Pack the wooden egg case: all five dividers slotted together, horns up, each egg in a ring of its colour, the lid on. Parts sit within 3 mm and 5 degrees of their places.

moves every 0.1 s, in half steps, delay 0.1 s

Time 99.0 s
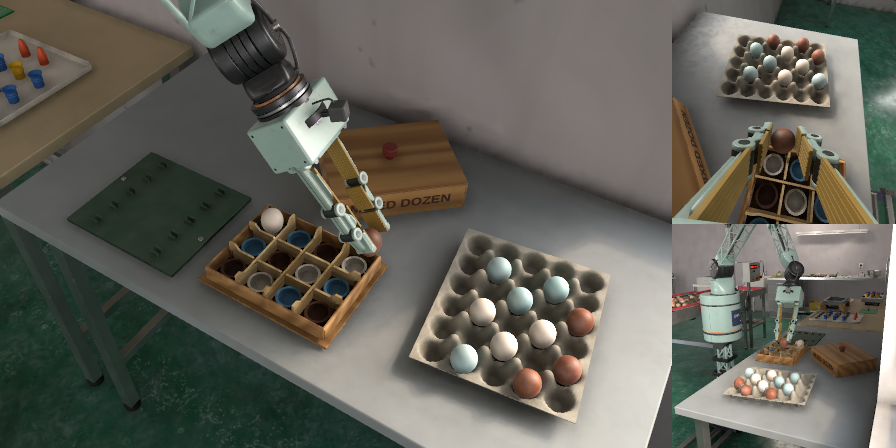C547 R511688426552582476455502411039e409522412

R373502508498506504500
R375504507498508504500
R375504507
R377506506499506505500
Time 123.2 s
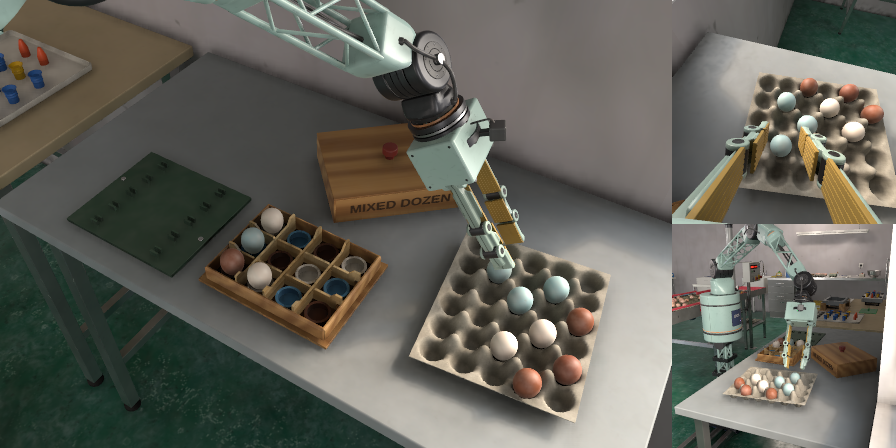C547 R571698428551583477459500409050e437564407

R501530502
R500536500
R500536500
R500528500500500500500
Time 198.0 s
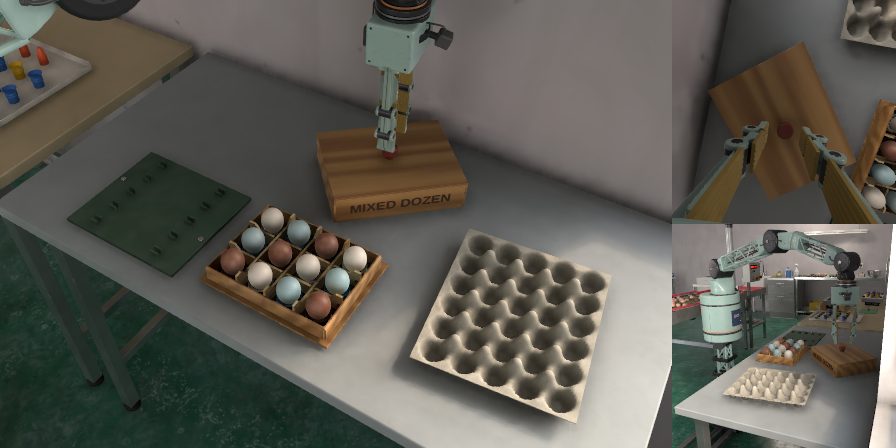C547 R528690493500600500461500408052e430581430

R498536497
R498538497
R500532500
R500522500
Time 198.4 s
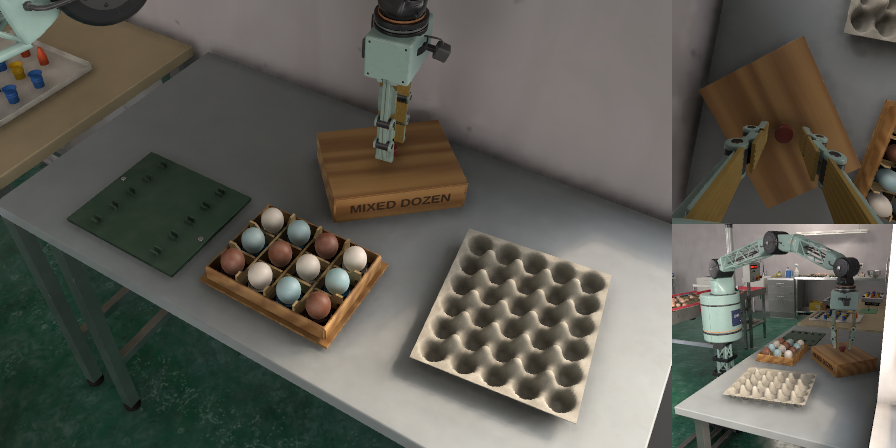C547 R527697492500600499461500408052e431583431

R500512500
R500502500
R500500500502500499466
hold
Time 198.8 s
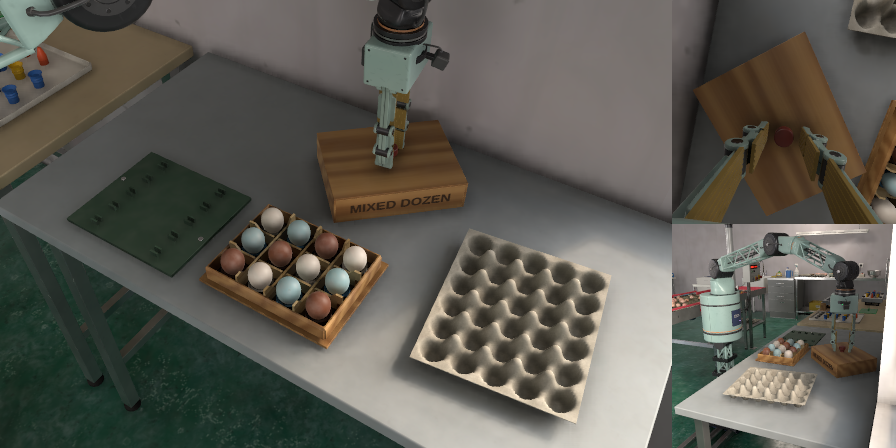C547 R527700492500600500461500408052e431584431

R500498500
hold
hold
hold
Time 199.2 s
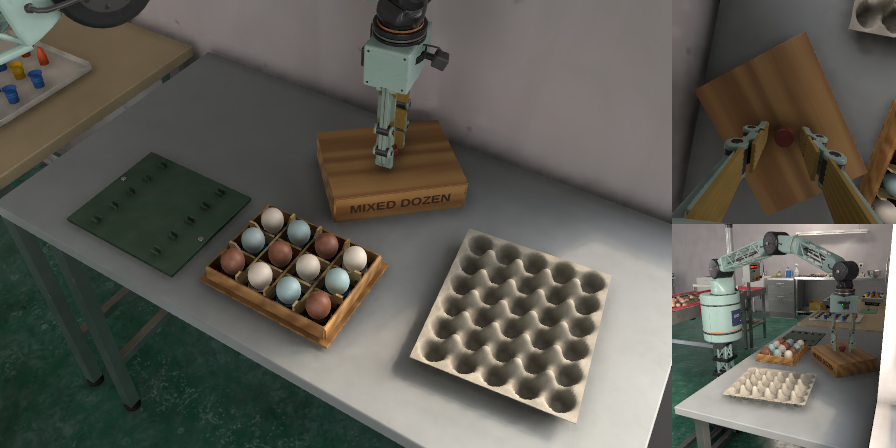C547 R527700492501600500461500408050e431583431

hold
hold
hold
hold
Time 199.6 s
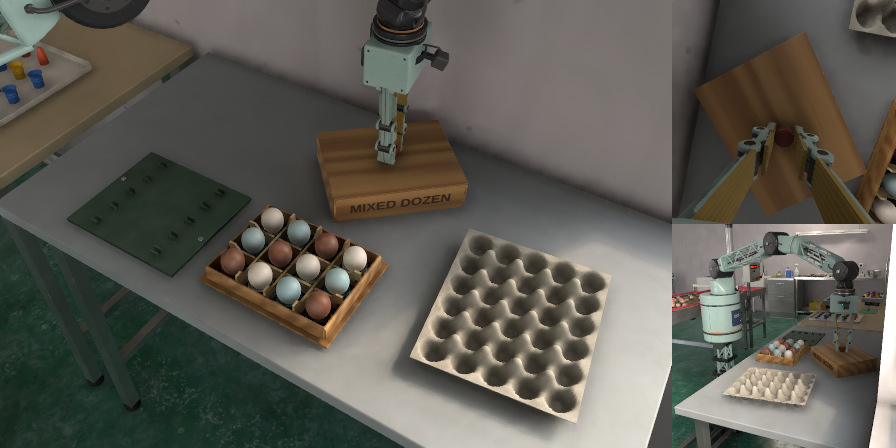C547 R527700492501600500461500408028e431583431

R500484500
R500464500
R498430497500502500500
R494410490500504500500
R479412471498510501500
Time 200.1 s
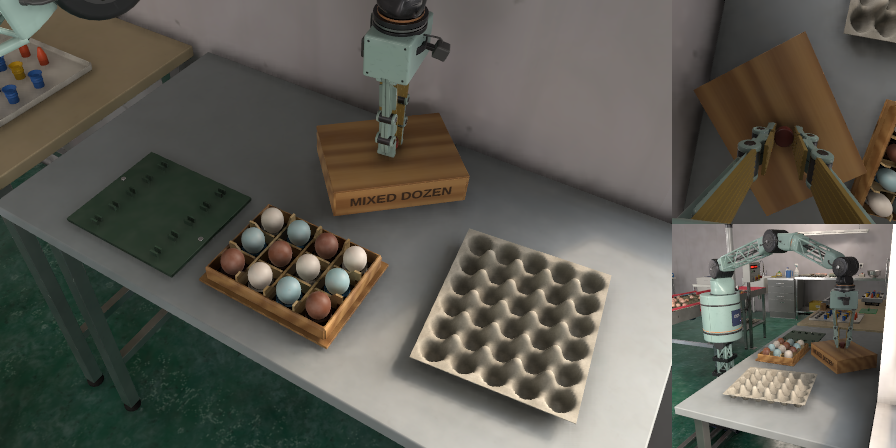C547 R527693492501600500460501408028e430579430

R465432451499516503500
R452460433499522503500
R444478419499526503500
R439492413499530503500
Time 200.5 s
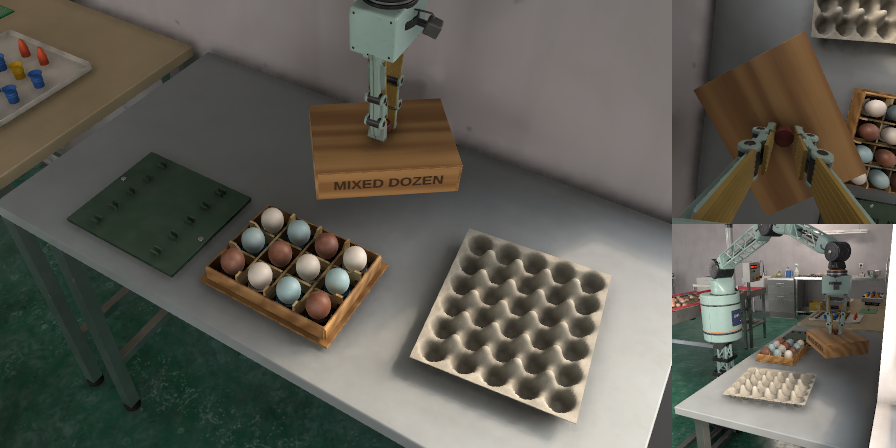C547 R521679483501600501451501413028e425555424

R436496408498532504500
R434496404496532505500
R434498404497530506500
R432496405497532506500
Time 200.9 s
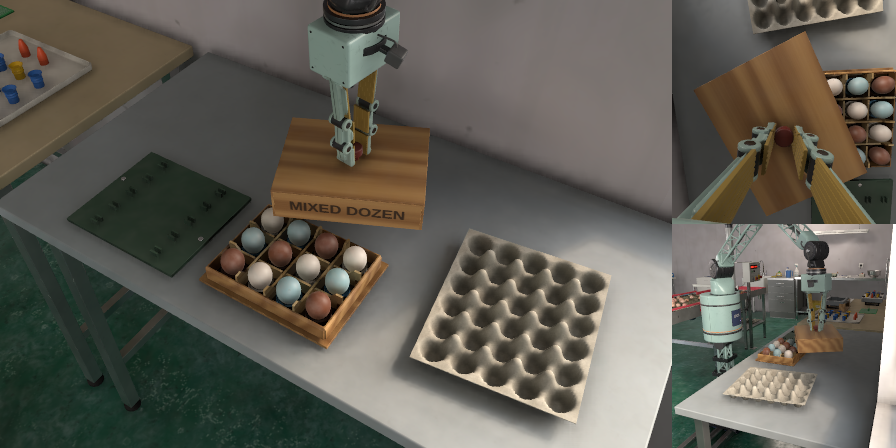C547 R507678463502600501432503427028e417533412

R434498404496532505500
R436500408498532504500
R438504411498530504500
R447506424497526506500
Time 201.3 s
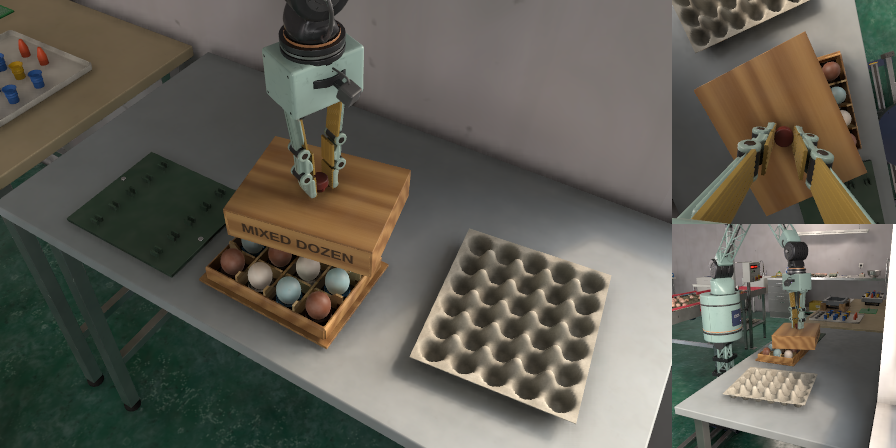C547 R493678443503600502417503445028e411518402

R461510444496518505500
R478512466496510505500
R492510486
hold
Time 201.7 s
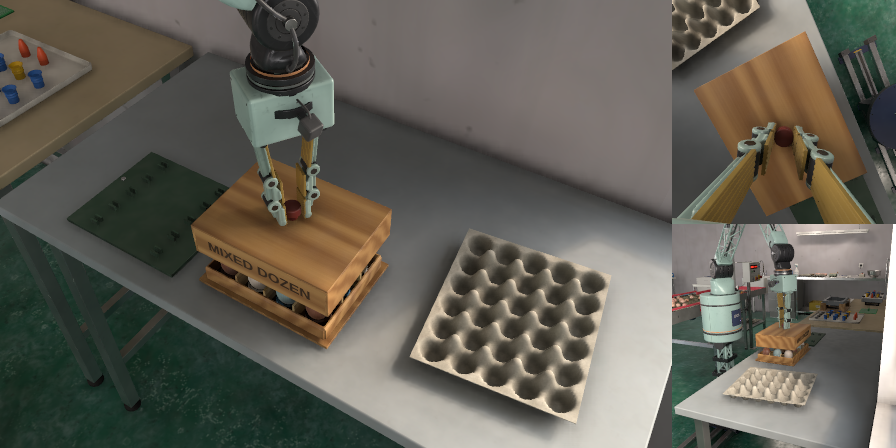C547 R484680430501600501409501458028e408512395

R501502502498500501500
R501498502
hold
R500498500
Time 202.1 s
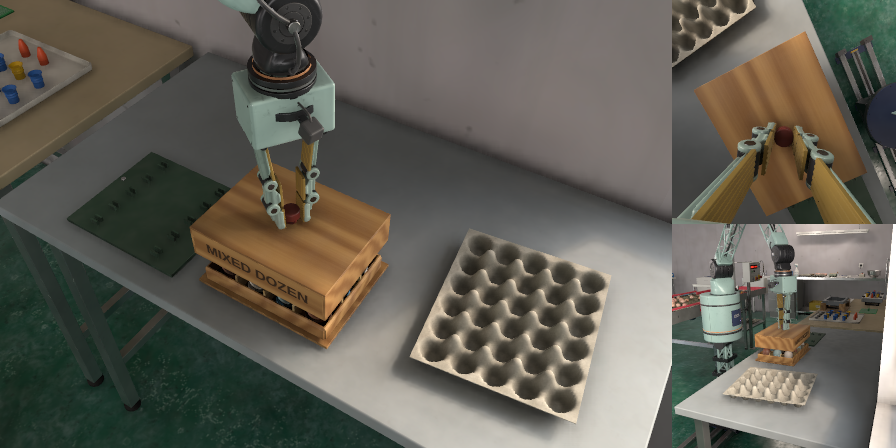C547 R484681430500600500409500458028e409513396

R500502500
R500506500
R502514499
R502520499
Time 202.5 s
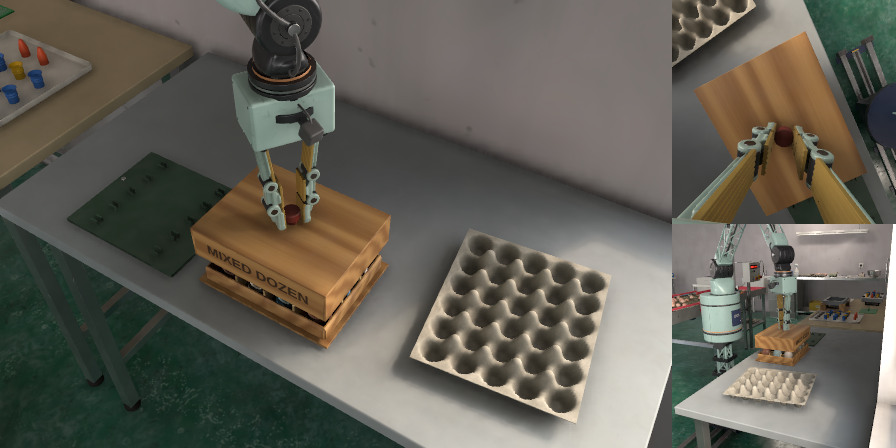C547 R484682430500600500409500458028e409513396

R502528499
R500530500
R500532500
R498530501
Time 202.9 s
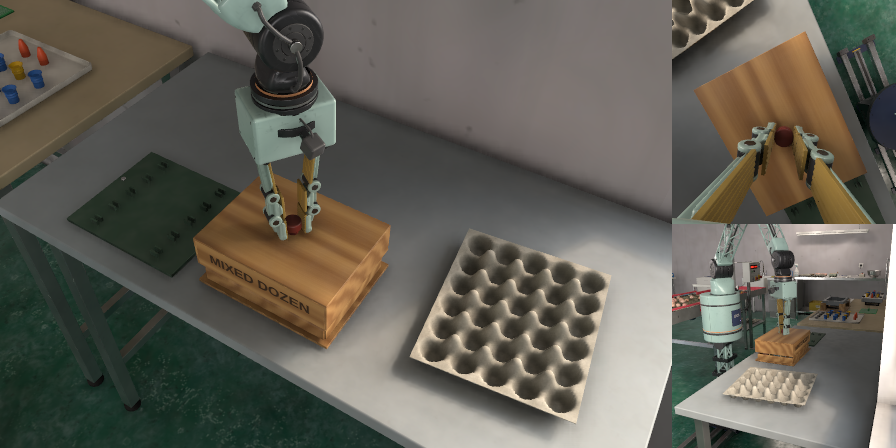C547 R485688430500600500409500458028e412516397

R500530500
R500530500
R500528500
R500522500
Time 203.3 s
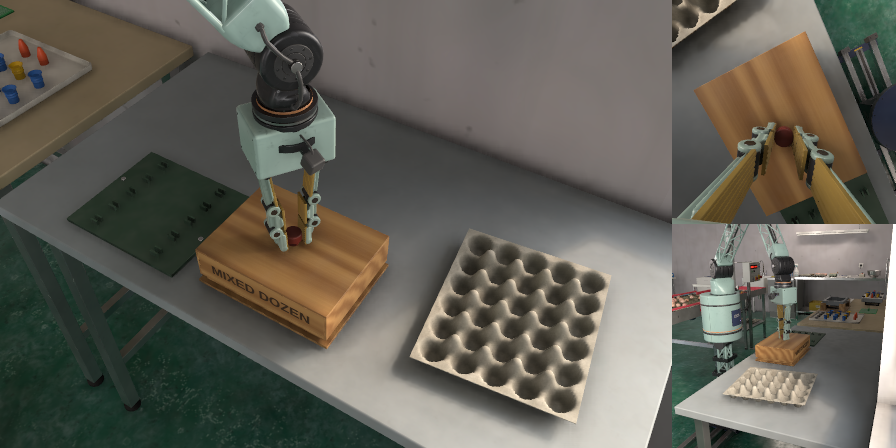C547 R484695430500600500409500458028e414520398

R500512500
R500506500
hold
hold
R500498500
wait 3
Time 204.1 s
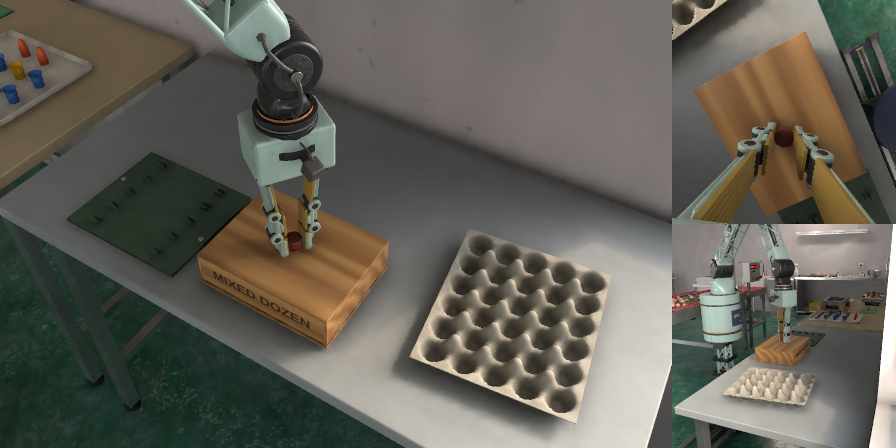C547 R485698430500600500409500458028e416522399

R500500500500500500524
hold
hold
hold
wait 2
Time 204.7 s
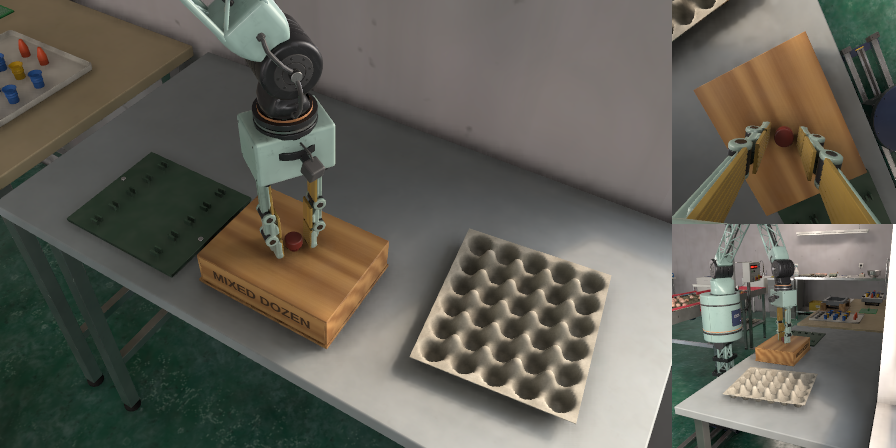C547 R485698430500600500409500458052e416522399

hold
R500490500
R500478500
R500454500
R500432500
